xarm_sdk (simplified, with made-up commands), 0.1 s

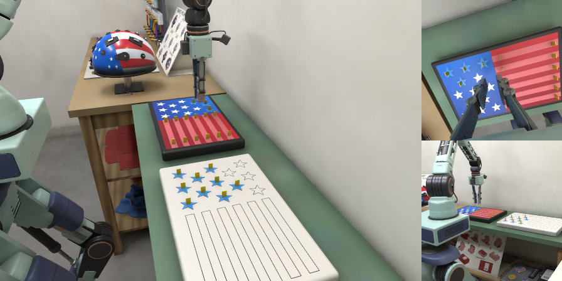R 535 190 102, -1 0 -100, 0 -100 0, 24. Base. Camera 331 -677 442, 23 84 -50, 96 -27 -1
arm.set_servo_cartesian([535.5, 190.1, 102.1, -180.0, 0.4, 0.3])
arm.set_gripper_position(148)
base.move(0.0, 0.0, 0.0)

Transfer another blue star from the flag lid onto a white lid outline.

arm.set_servo_cartesian([537.3, 242.2, 94.1, -179.7, 0.3, 0.3])
